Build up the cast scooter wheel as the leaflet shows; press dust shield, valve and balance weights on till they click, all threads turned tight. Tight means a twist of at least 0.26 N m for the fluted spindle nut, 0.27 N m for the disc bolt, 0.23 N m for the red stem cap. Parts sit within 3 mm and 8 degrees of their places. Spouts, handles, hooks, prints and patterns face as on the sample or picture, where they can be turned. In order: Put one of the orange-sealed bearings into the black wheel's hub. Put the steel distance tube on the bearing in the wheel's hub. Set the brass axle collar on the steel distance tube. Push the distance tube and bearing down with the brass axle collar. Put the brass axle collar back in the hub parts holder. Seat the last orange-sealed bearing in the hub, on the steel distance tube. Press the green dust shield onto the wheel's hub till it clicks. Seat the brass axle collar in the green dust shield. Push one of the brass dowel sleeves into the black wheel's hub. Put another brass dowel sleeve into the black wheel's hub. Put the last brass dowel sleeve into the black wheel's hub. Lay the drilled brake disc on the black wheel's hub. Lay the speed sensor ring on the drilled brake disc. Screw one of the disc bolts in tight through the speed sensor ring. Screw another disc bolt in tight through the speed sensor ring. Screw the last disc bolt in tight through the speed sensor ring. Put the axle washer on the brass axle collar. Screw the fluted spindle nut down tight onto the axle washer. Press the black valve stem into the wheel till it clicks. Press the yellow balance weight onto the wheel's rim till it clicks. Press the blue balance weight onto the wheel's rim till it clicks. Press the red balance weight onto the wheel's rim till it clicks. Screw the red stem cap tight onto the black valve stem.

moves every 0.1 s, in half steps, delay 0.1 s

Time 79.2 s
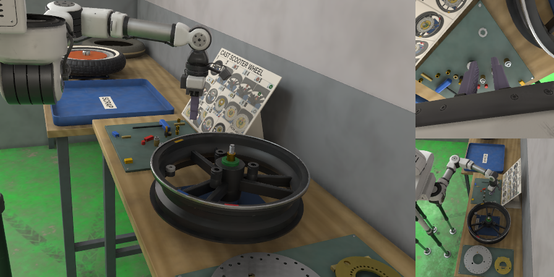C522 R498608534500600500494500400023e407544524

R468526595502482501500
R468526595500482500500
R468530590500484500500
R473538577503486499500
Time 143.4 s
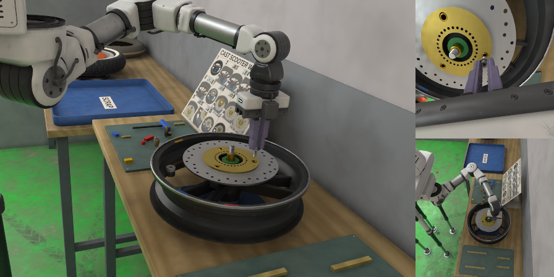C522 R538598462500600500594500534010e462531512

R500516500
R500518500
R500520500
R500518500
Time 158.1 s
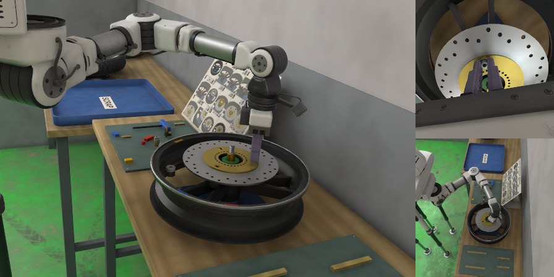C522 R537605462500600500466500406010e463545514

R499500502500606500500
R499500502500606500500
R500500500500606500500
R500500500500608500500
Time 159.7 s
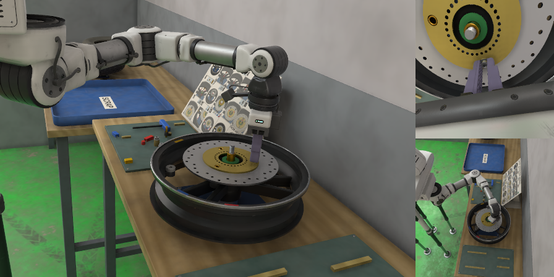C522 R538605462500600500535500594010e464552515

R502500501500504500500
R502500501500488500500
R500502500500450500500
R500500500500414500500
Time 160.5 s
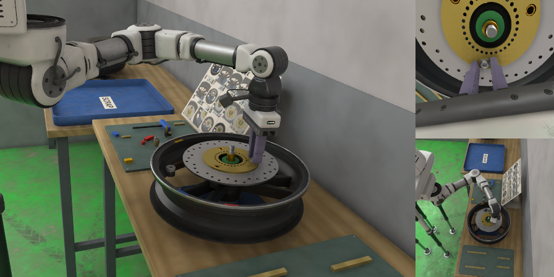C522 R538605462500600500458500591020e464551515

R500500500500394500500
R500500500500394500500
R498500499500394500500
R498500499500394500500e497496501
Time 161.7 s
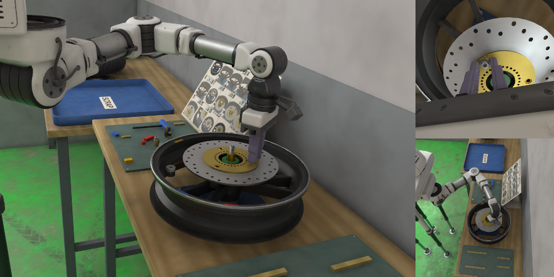C522 R537605462500600501470501405020e463545514

R500500500498394499500
R500498500500394500500
R500500500500394500500e501490498
R501500498500396500500
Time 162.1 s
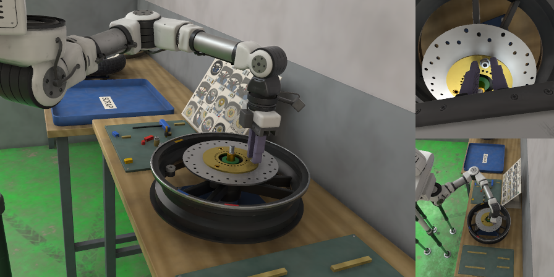C522 R537605462500600500547500412020e463542514

R500500500500396500500
R500500500500394500500
R502500501500394500500
R500500500500402500479e501490496
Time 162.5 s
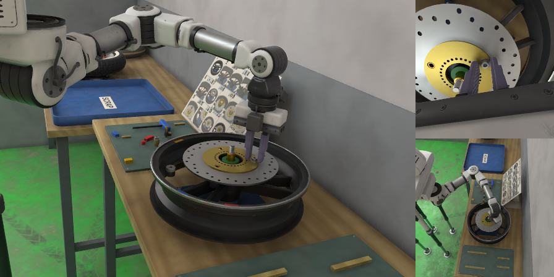C522 R537605461500600500596500472020e463538513

R500500500500436500500
R500500500500474500500
hold
hold
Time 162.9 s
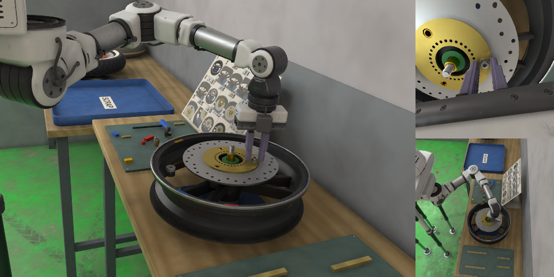C522 R537605462500600500599500511020e463538513

R500500500500500500500
hold
hold
hold
R500502500500544500500
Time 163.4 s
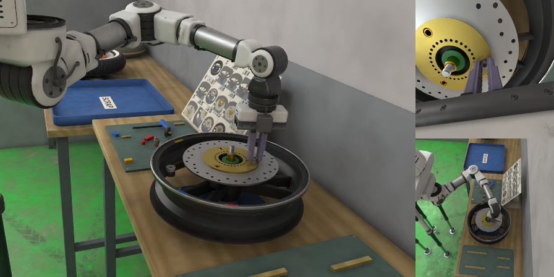C522 R538605462500600500599500511010e463538513

R500502500500590500500
R500502500500606500500
R500502500500606500500
R500502500500606500500
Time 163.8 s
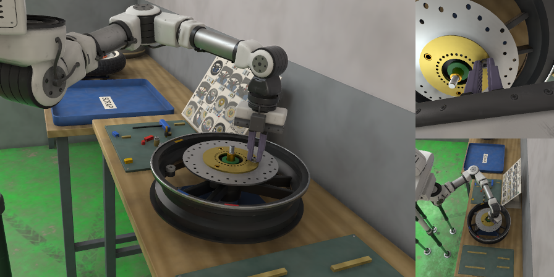C522 R538605462500600500587500451010e463541514

R500502500500608500500
R500502500500608500500
R500502500500608500500
R500502500500608500500
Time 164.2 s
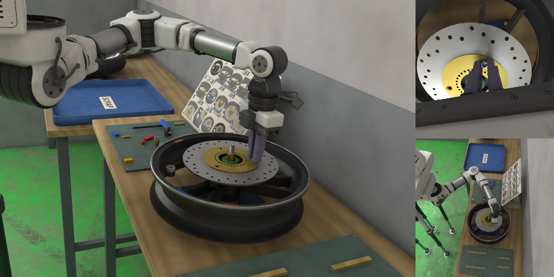C522 R538605462500600500525500403010e463543514

R499502502500608500500
R499502502500608500500
R499502502500606500500
R499502502500606500500e502516501
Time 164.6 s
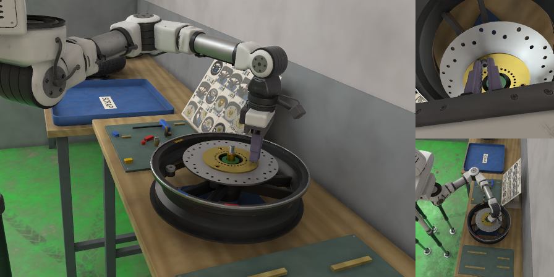C522 R538605462500600500448500415010e463546514

R499502502500606500500
R499502502500608500500
R499502502500608500500
R501502503500606500500
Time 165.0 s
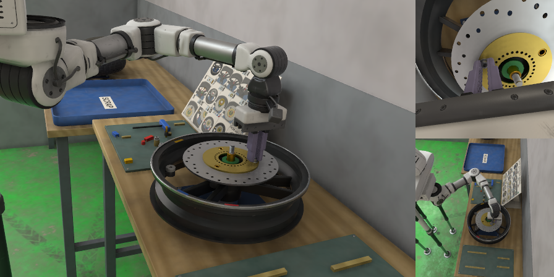C522 R537605462500600500402500479010e464548515

R501502503500606500500
R502502501500606500500
R502502501500606500500
R502502501500606500500
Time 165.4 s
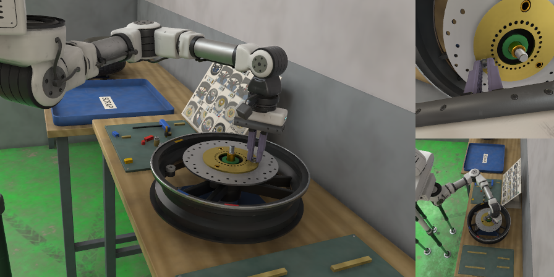C522 R537605462500600500417500555010e464550515

R502502501500608500500
R502502501501608498500
R502502501501606498500
R502502501500606500500
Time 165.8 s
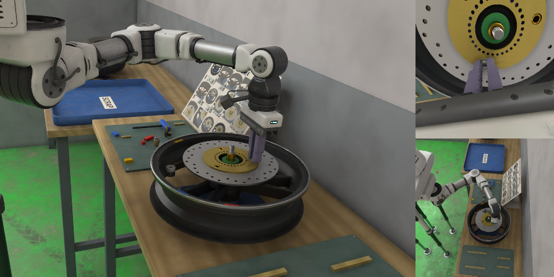C522 R537605462500600500482500598010e464551515

R502502501500600500510
R502502501500564500500
R502502501500526500500
R502502501501502498500
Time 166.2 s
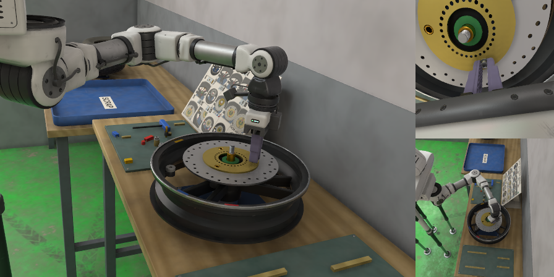C522 R537605462500600500539500592010e464552515

R502502501501486498500e500504500
R500500500500452500500
R500498500500414500500
R500498500500398500500
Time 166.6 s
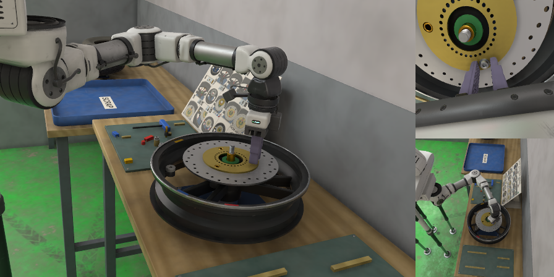C522 R538605462501600500516500599020e464552515

R500500500500396500500e500498500
R500500500500394500500
R500500500498394499500
R500500500498394499500
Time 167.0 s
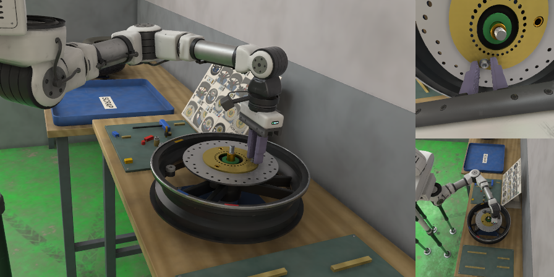C522 R538605462501600501441500581020e464551515

R499500502500394500500
R500500500500394500500e500496500
R500500500500394500500
R498500499500394500500
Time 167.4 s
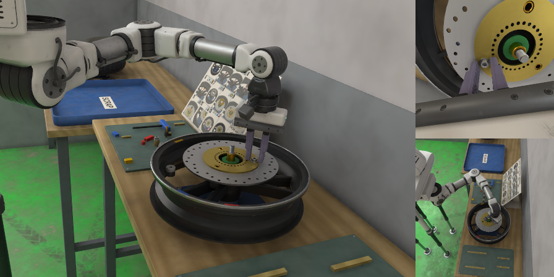C522 R538605462501600500401501514020e464549515

R498500499500394500500
R500500500498394499500
R500500500498396499500
R500500500500396500500e497496501
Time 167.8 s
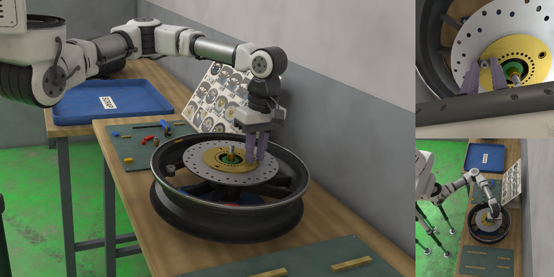C522 R538605462501600500421501438020e463547515

R500500500500394500500
R500500500500394500500
R500500500500394500500
R501500498500394500500
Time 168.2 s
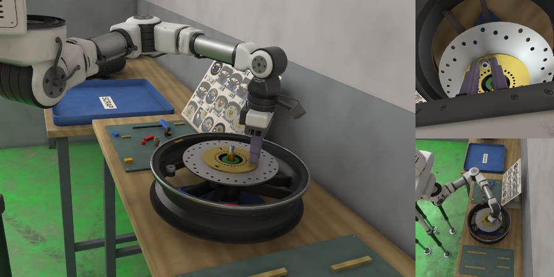C522 R537605462500600500489500401020e463545514

R500500500500394500500
R500500500500394500500e501492498
R498500499500394500500
R501500498500396500500
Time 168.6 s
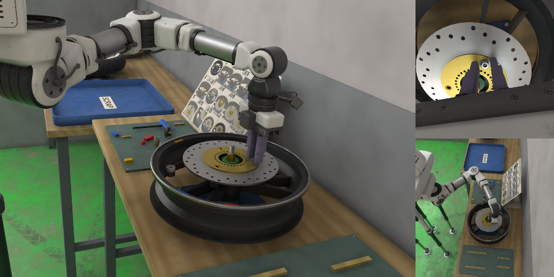C522 R537605462500600500564500423020e463542514

R500500500500396500500
R500500500500394500500
R500500500500400500479e498490499
R500500500500436500500
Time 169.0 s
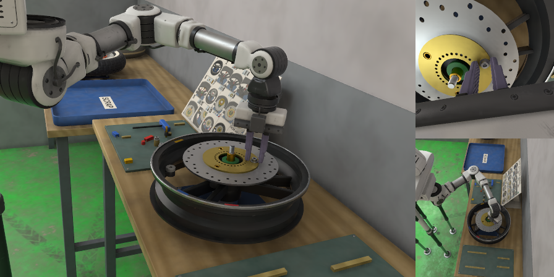C522 R537605461500600500600500491020e463539513

R500500500500474500500
R500500500
hold
hold
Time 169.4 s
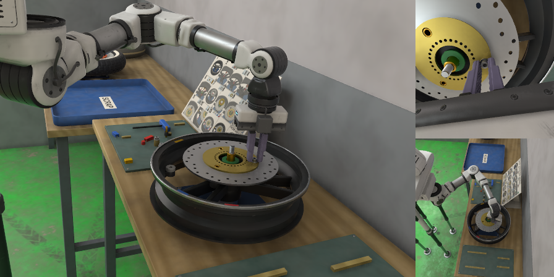C522 R538605461501600500599499511011e463539513

hold
hold
R500502500500542500500
R500502500500586500500
R500502500500602500500
